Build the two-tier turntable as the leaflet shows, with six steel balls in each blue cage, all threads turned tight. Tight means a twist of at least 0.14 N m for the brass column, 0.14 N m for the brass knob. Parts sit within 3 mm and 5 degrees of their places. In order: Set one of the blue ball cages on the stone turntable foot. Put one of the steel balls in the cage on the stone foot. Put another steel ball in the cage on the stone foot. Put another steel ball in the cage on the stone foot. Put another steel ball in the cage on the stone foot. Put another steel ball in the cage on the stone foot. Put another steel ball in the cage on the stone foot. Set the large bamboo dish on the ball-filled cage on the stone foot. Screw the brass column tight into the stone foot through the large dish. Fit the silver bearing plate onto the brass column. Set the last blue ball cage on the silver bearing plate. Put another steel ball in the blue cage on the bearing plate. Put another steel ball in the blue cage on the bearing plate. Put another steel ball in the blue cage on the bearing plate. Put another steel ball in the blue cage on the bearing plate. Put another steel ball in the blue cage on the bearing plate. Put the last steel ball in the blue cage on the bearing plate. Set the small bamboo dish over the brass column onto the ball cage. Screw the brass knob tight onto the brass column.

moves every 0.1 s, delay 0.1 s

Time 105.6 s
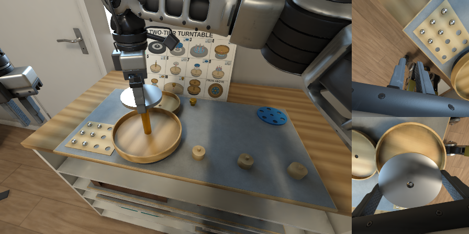C541 R479563334500600500517500401107e544516304 L412570320500600499594500535020e378523257

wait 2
R499500500
R499501500
R500505499
R500509499
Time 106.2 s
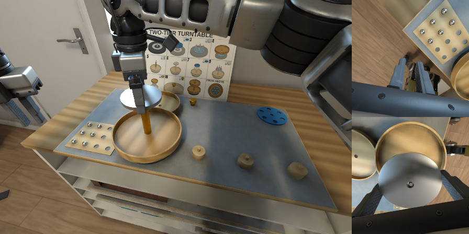C541 R478563334500600500517500401107e544517304 L412570320500600499594500535020e378523257

R500513500
R500516500
R500515500
R500511500
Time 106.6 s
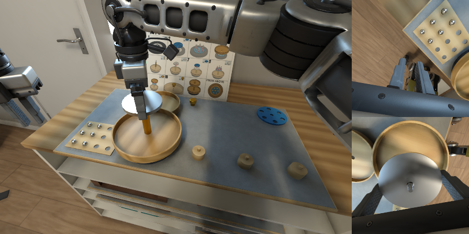C541 R478570334500600500517500402107e544520305 L412570320500600499594500535020e378523257

R500506500
hold
hold
hold
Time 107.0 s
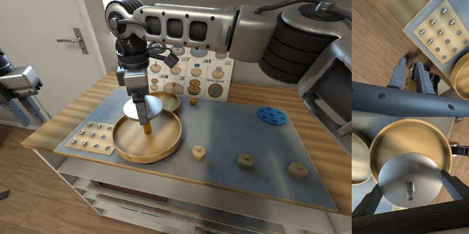C541 R478572334500600500517500401107e545521306 L412570320500600499594500535020e378523257

R500499500500500500510
hold
R500500500
hold
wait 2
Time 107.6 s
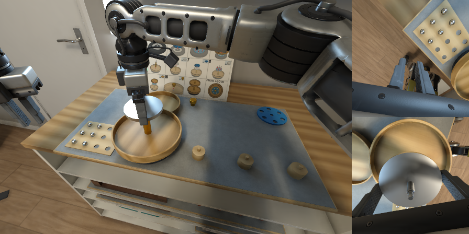C541 R478572334500600500517500401110e544521306 L412570320500600500594500535020e378523257

hold
R495499499
R490498498
R490492498
R495485499
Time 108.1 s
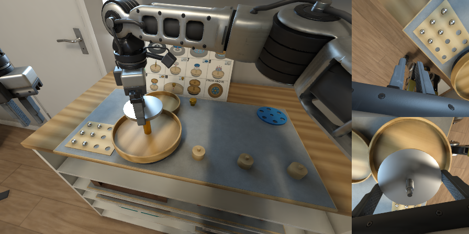C541 R476571334500600500517500402110e541520305 L412570320500600499594500535020e378523257

R508477502501497500500
R522476506500494500500
R537488510500494500500
R547503512500494500500
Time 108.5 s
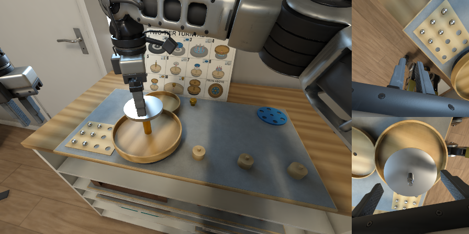C541 R481563335500600500523500403110e548516305 L412570320500600500594500535020e378523257

R552512513500494500500
R552513513500494500500
R551513513500494499500
R551512513499494499500
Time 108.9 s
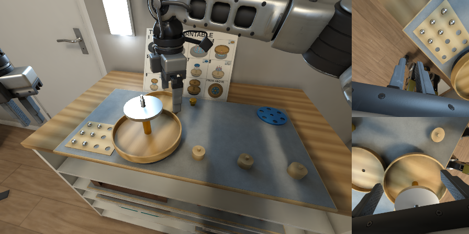C541 R503567341500600501531501405110e568520305 L412570320500600500594500535020e378523257

R552512513499494500500
R552513513500494500500
R551513513500494500500e534505489
R551513513500494499500
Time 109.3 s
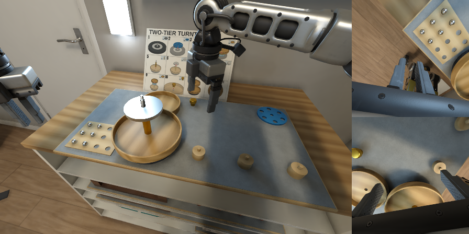C541 R528573347500600500541500409110e584523302 L412570320500600500594500535020e378523257

R551512513500495499500
R552513513500495500500
R552513513500494500500
R551512513500494500500
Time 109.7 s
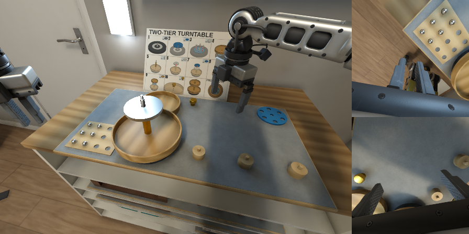C541 R550579353500600500548500412110e596527296 L412570320500600500594500535020e378523257

R551512513500494500500
R551512513500494499500
R551512513500494499500
R551513513500494500500
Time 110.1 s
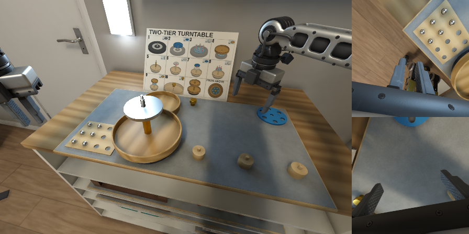C541 R572584358500600500556500417110e602530292 L412570320500600500594500535020e378523257

R552514513501494500500
R549516512501494500500
R538523509500494499500
R526530507500494499500
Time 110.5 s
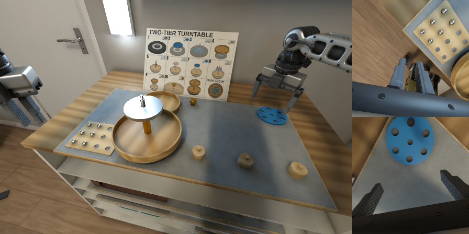C541 R591590362500600500562500422110e604534291 L412570320500600500594500535020e378523257

R513527504
R504519502
R499509500
R499503500
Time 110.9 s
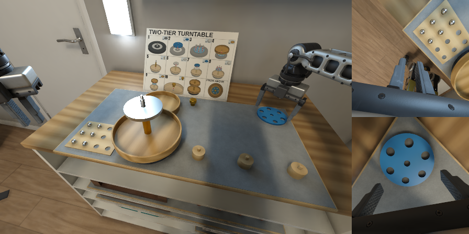C541 R596600364500600500566500424110e603538292 L412570320500600500594500535020e378523257

hold
hold
R499502500500501500500
R499504501500504500500
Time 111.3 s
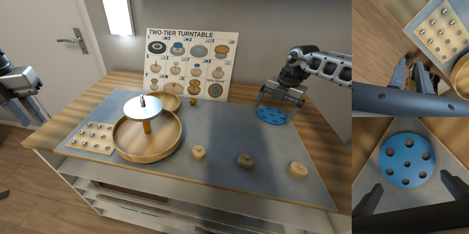C541 R596600364501600500565500424110e603538292 L412570320500600500594500535020e378523257

R499507501500508501500
R498510502500510501500
R498512501500509500500
R499512501500506500500
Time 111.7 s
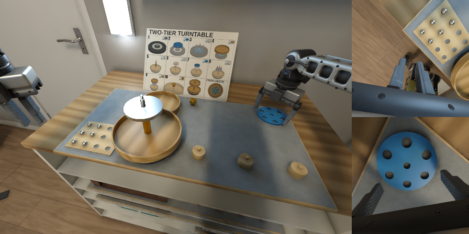C541 R595604364500600500555500417110e602540293 L412570320500600499594500535020e378523257

R502510502500503500500
R504507503
hold
R501501500
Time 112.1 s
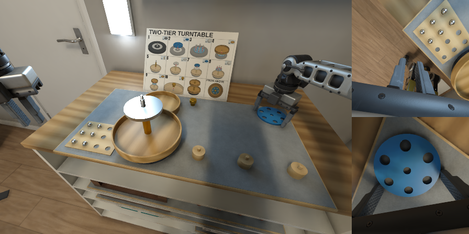C541 R596607365500600500553500415110e600542294 L412570320500600499594500535020e378523257

hold
R500500500500500500483
hold
hold
hold
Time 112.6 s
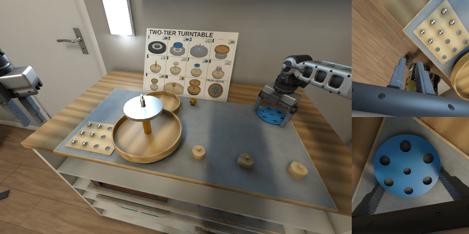C541 R596607365500600500553500415106e600542294 L412570320500600500594500535020e378523257

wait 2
R498495499
R493490498500498500500
R480484494500495500500
R466480490500491500500e506486497
R458477487500488500500
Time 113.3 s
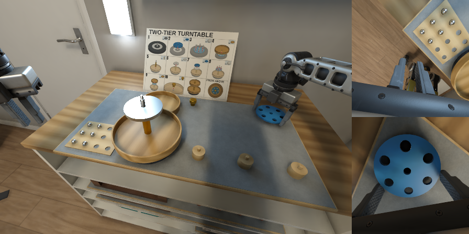C541 R587601363500600500559500419106e602538292 L412570320500600499594500535020e378523257

R455476485500487500500
R453476485499487500500
R453476485499487500500
R453476486500487501500
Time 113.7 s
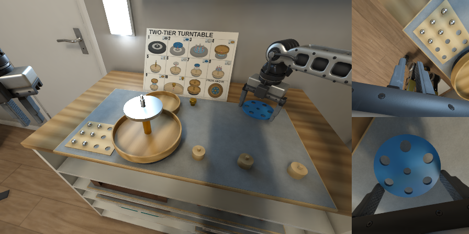C541 R570592357500600500572500430106e602533293 L412570320500600499594500535020e378523257

R453476486500487501500
R453476485499487500500
R453476485500487500500
R453476485500487500500
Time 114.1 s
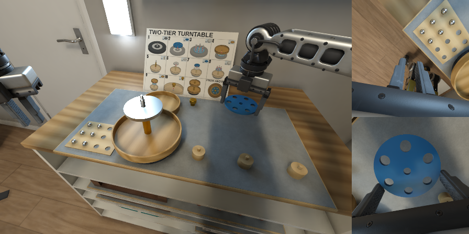C541 R548581350500600500585500447106e596529296 L412570320500600499594500535020e378523257

R453476485500487500500e477485511
R453476486500487500500e474484511
R453476486499487500500e472486510
R453476486499487501500e469487510
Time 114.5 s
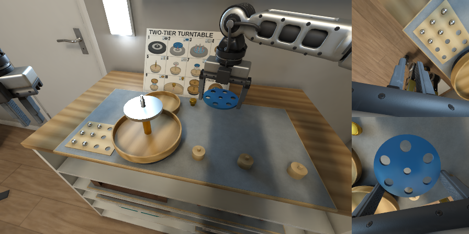C541 R530572345501600500593500463106e585523301 L412570320500600500594500535020e378523257

R453476485500487500500
R453476485500487500500
R453476486500487500500
R454476486500487501500
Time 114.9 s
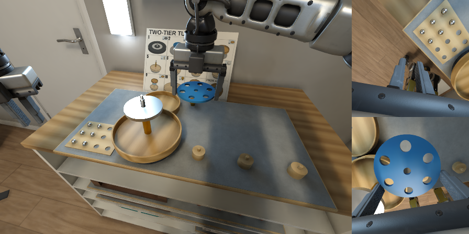C541 R507560338500600499599499484106e570517304 L412570320500600499594500535020e378523257

R454476485500487501500
R453476485500487500500
R454479486501487500500
R461493488501486500500
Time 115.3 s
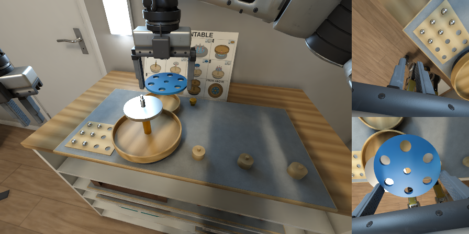C541 R487550332500600500600500503106e552512304 L412570320500600499594500535020e378523257

R471508491500487500500
R485516496500491500500
R495516499
R500510500500499501500
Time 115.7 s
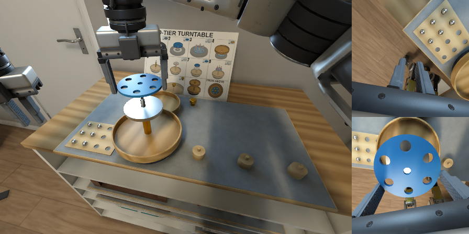C541 R480554329501600500599499517106e545514304 L412570320500600499594500535020e378523257

hold
hold
hold
R500503499
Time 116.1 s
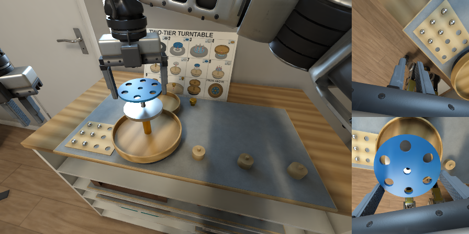C541 R480556329500600500599500517106e546515304 L412570320500600500594500535020e378523257

R500506498
R500509499
R500510499500500501500
R500510500
